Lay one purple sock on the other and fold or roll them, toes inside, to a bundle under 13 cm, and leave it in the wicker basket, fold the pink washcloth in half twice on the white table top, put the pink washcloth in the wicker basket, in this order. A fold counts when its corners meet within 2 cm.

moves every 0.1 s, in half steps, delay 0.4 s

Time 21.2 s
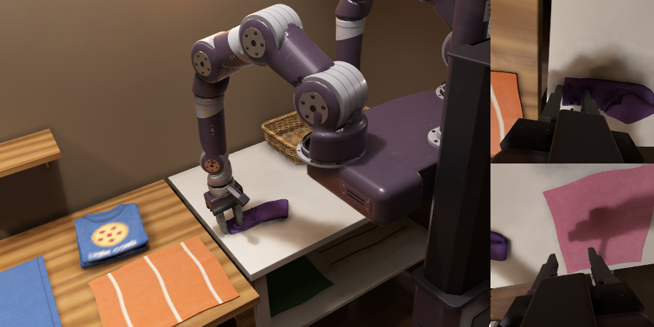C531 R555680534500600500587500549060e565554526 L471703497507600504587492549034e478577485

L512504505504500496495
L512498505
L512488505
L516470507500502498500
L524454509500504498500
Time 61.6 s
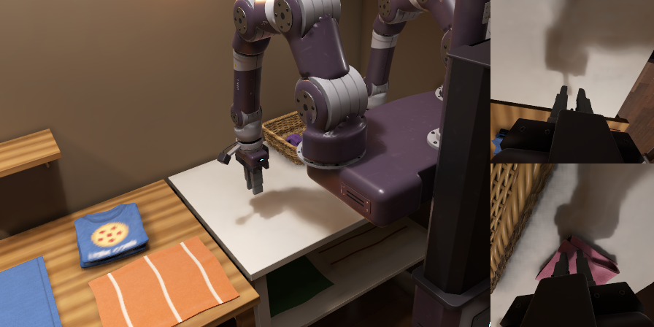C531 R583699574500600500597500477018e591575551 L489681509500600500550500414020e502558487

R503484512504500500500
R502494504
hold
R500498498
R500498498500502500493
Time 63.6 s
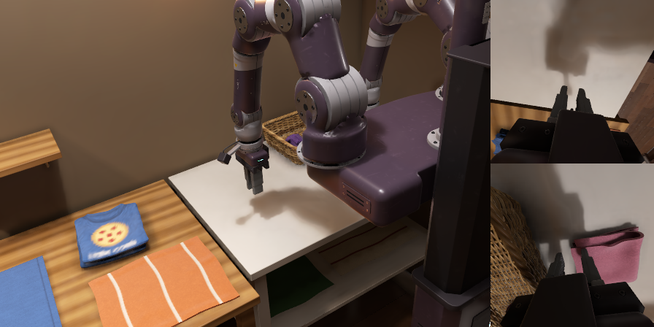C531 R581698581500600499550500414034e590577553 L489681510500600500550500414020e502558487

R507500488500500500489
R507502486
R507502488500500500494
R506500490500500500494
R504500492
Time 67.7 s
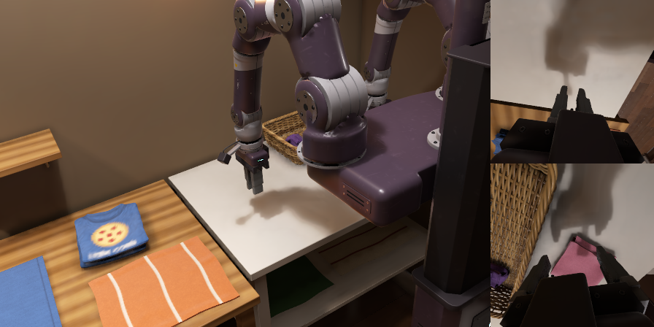C531 R585688579499600504594502466090e593567550 L489681510500600500550500414020e502558487

hold
R504506498500502500500
R508518498500504500500
R510534500500506500500
R510546500500508500500
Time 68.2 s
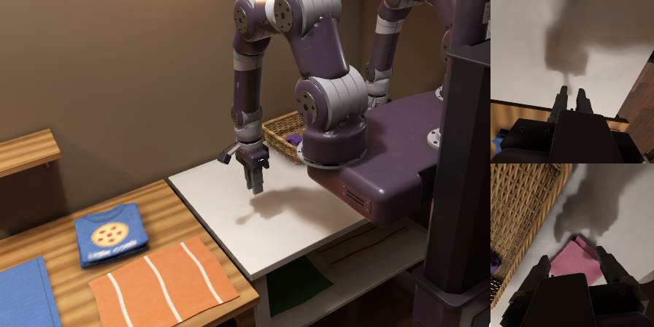C531 R585688578499600504597502478090e594566550 L489681510500600500550500414020e502558487

R506548500500506500500
R504542500
R502530498
R500518498502500500472
R500508498
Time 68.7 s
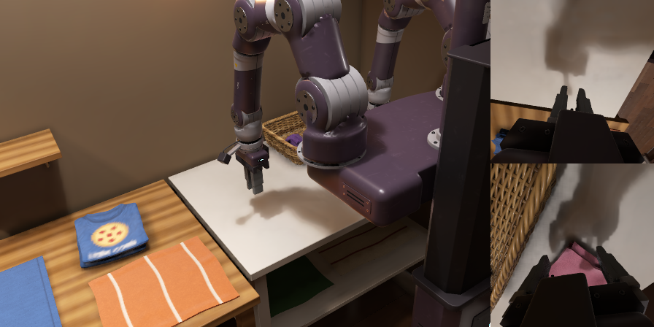C531 R587697579499600504596502473090e594573552 L489681510500600500550500414020e502558487

R500504496500500500460
R494504498500502502490
R494502498502502502490
R494502496502500502490
R496500494500500502490
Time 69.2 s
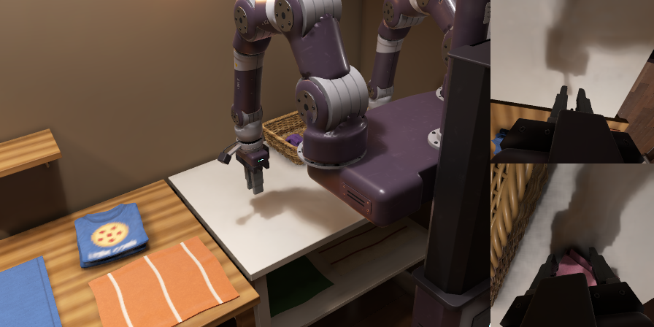C531 R589703579500600504596501473051e595580553 L489681509500600500550500414020e502558487

R496500494500500502490
R498498496502500502490
R498500496500500502490
R498500498500502502490
R500500498500502502490
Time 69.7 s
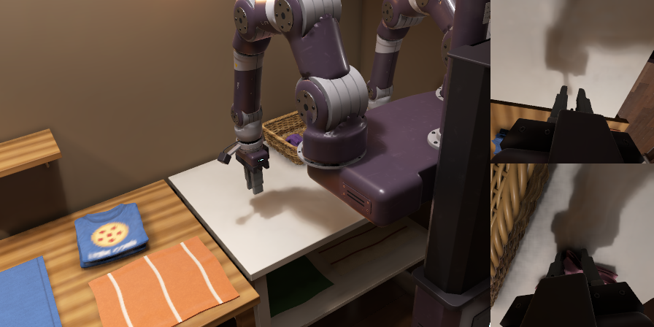C531 R588703579500600504596501472034e594580553 L489681510500600500550500414020e502558487

R500500498500500500492
R498500498500500500492
R500498498500500500494
R500498498500500500493
R500498498502500500494
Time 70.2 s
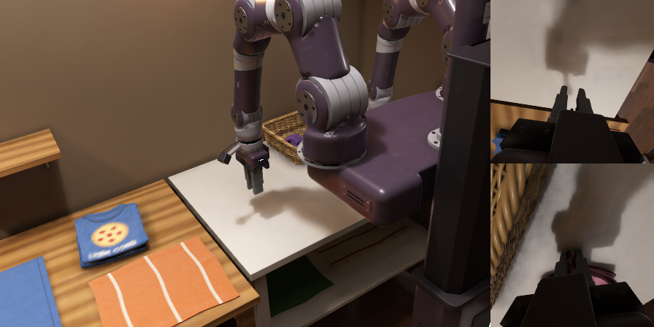C531 R588703578499600504596502472017e594579553 L489681509500600500550500414020e502558487

R500490496502500500494
R500478496500500500494
R498460494
R498442492500502502500
R497426488500508502500
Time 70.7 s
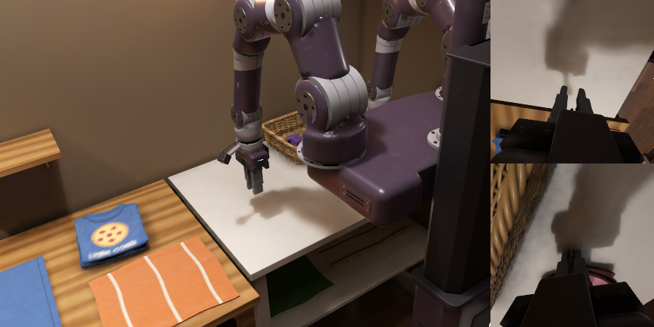C531 R588703578499600504596502472011e594579553 L489681510500600500550500414020e502558487

R495416484498512500500
R493410484498516500500
R491410488498524502500
R482420503498534502500
R471434523498544504500
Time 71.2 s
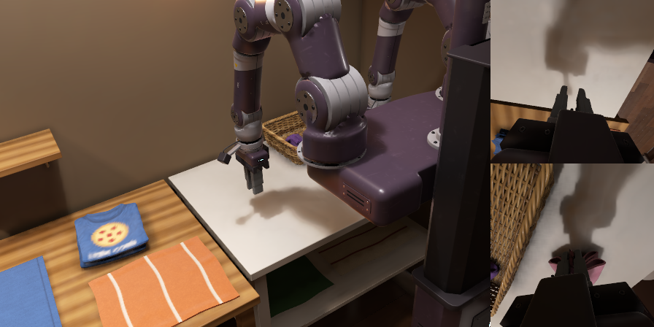C531 R587688576499600505595503468011e594567550 L489681510500600500550500414020e502558487

R462446544498554504500
R455456556500560504500
R451462560500562506500
R451466562502562506500
R449478564502562506495
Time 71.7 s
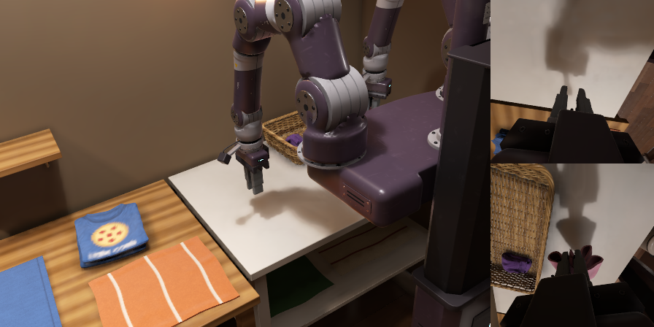C531 R582667578498600505581504441011e594550543 L489681509500600500550500414020e502558487

R447492566502562506495
R445506570502562508500
R443514571504562508500
R447516570504560508500
R451514562502552508500
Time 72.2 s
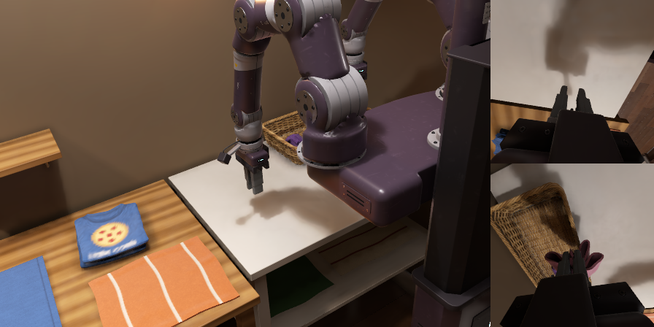C531 R568660596498600505534506406009e588551546 L489681509500600500550500414020e502558487

R464510546502538506500
R479506529504526504500
R489502512
R498498502502504500500
hold
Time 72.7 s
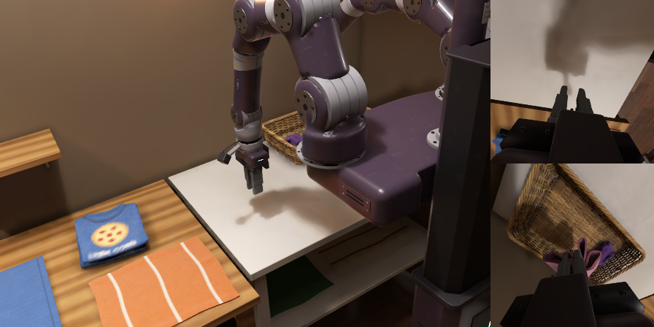C531 R554664614496600507481506402008e581569555 L489681510500600500550500414020e502558487

hold
hold
hold
hold
R502498498
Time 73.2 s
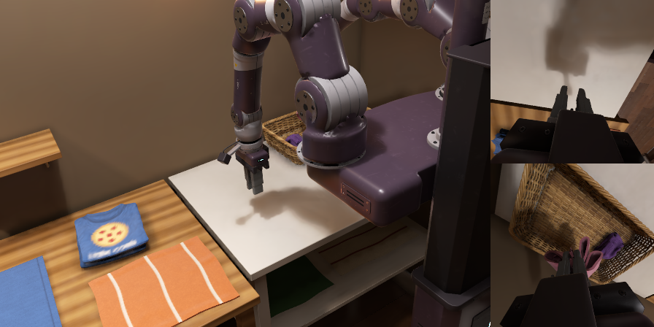C531 R551664617496600509473508404008e580574556 L489681509500600500550500414020e502558487

hold
hold
hold
hold
hold
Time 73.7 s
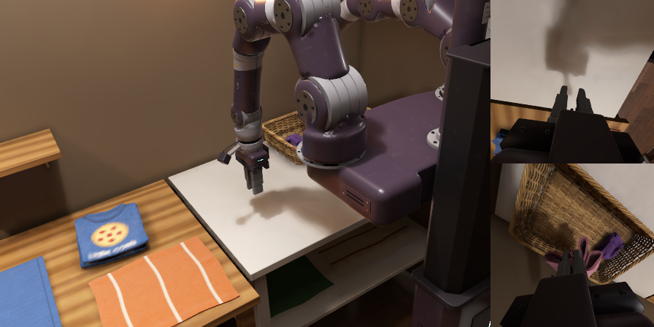C531 R552664617496600509473508404008e580574556 L489681509500600500550500414020e502558487

hold
R502514498500502502500
R502534498
R502560498
R504578498
R518582499500500500500
R534574498500500498500
R548560498498500498500
R560550497496502498500
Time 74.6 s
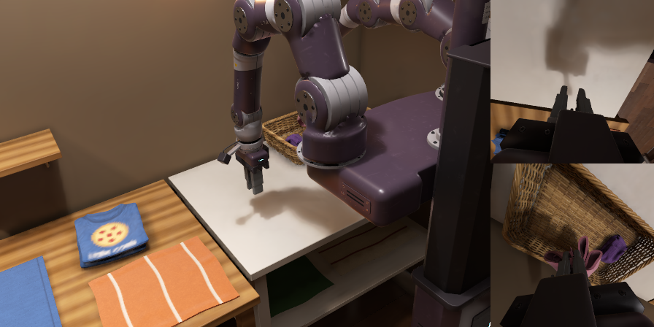C531 R552670617496600509473507404008e580580557 L489681509500600500550500414020e502558487

R564542497496502498500
R562534497496500498500e532534501
R558528497496500498500e530532501
R552524498498500498500
R540518496498500498500
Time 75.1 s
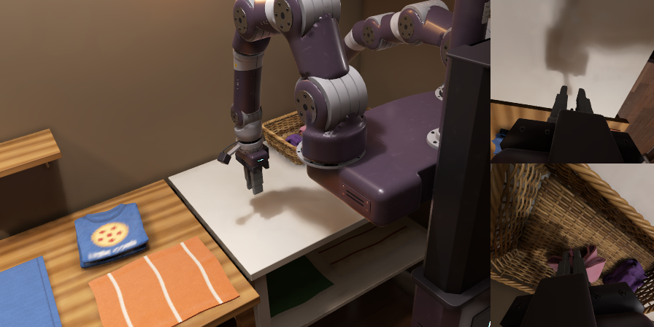C531 R562691617497600506473505404008e584595559 L489681510500600500550500414020e502558487

R526508497498500498532
R512502497
hold
R500498498
hold
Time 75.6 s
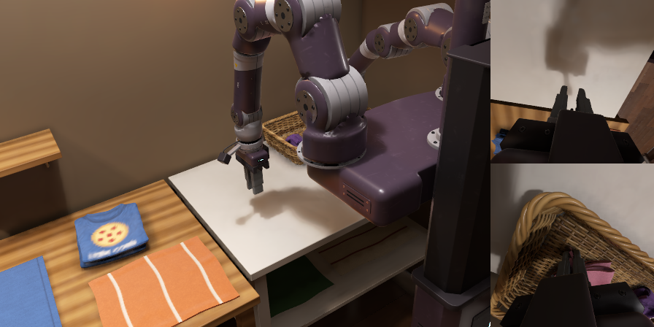C531 R575699617499600503473502404008e592602560 L489681510500600500550500414020e502558487

hold
hold
hold
hold
hold
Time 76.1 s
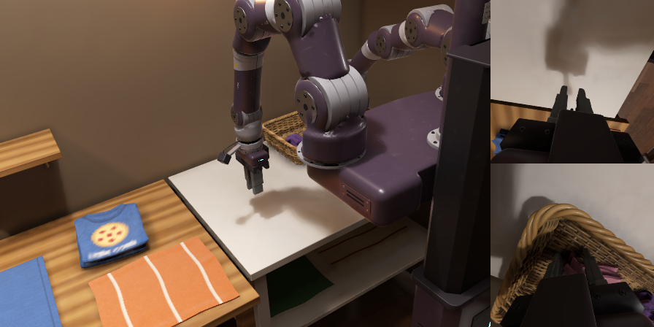C531 R578700617499600502473502404040e593603560 L489681510500600500550500414020e502558487

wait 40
R500496496500500500510
R500488496
R502478498
R502460498
R500442496
R500424496
R500414496
R504428490
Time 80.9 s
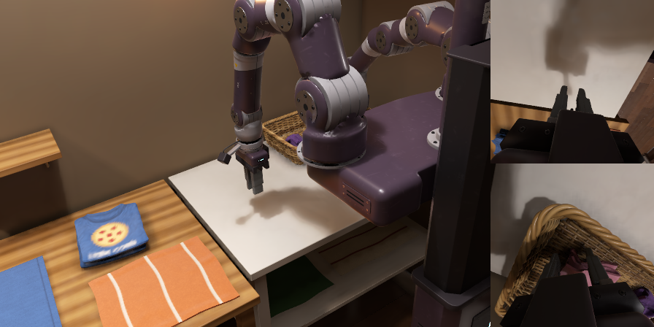C531 R578697617499600502473502404050e593600561 L489681510500600500550500414020e502558487

R509446482
R517446469
R526438453
R535446436
R544458424496500498500
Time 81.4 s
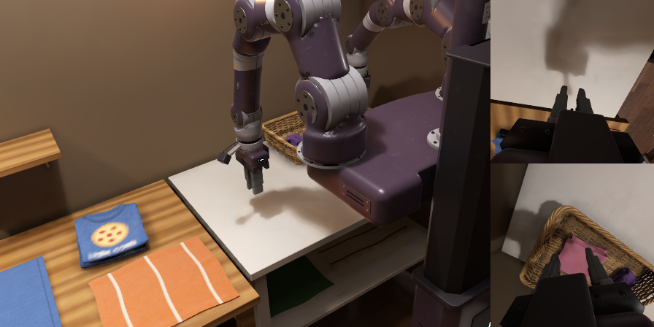C531 R578678616499600503473502404050e593581560 L489681509500600500550500414020e502558487

R546466418
R544470420
R537478436496500500500
R526484455
R513492477496500498500
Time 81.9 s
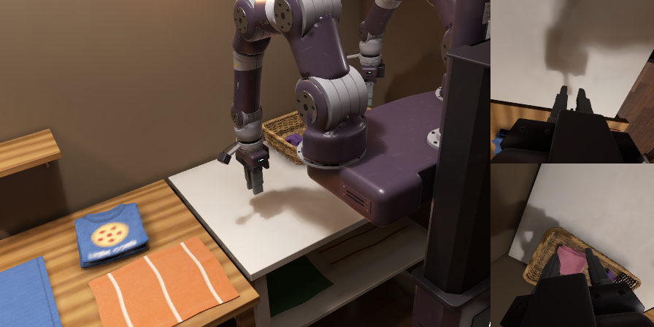C531 R586666603499600502473502404050e597560553 L489681509500600500550500414020e502558487

hold
hold
R500498496
hold
hold
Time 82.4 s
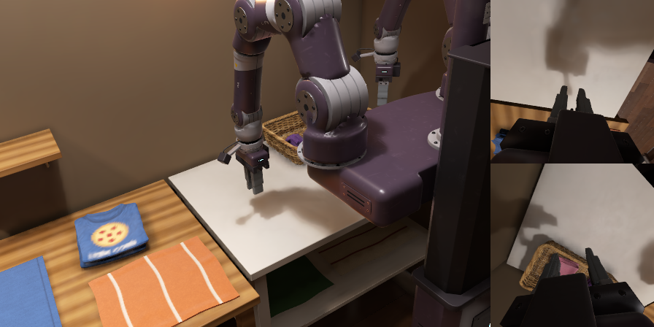C531 R594661589500600501473500404050e602549545 L489681509500600500550500414020e502558487

hold
hold
hold
hold
hold
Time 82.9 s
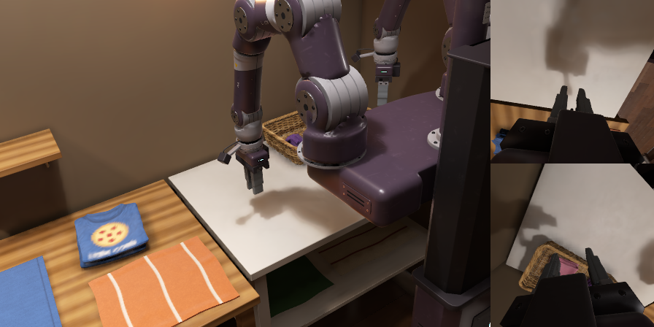C531 R594661588500600500473500404050e602549545 L489681509500600500550500414020e502558487

hold
hold
hold
hold
hold
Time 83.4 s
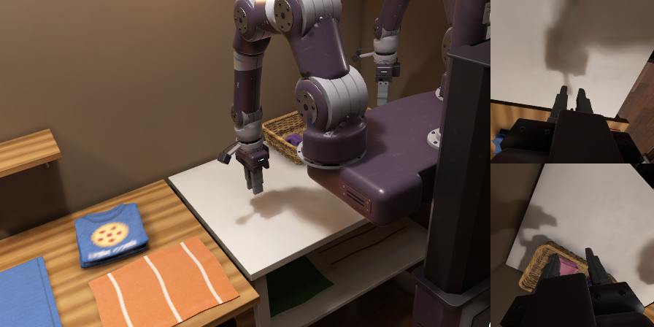C531 R594661588500600500473500404050e602549545 L489681510500600500550500414020e502558487

hold
hold
hold
hold
hold
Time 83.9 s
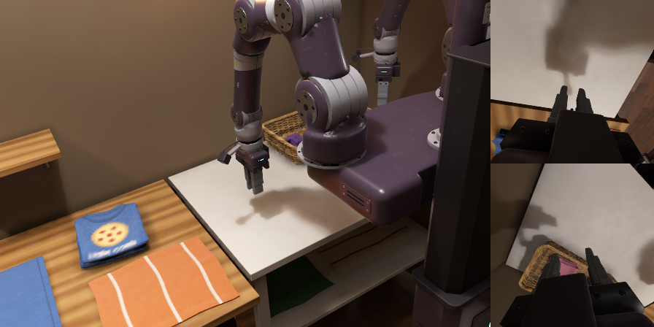C531 R594661588500600500473500404050e602549545 L489681510500600500550500414020e502558487

done
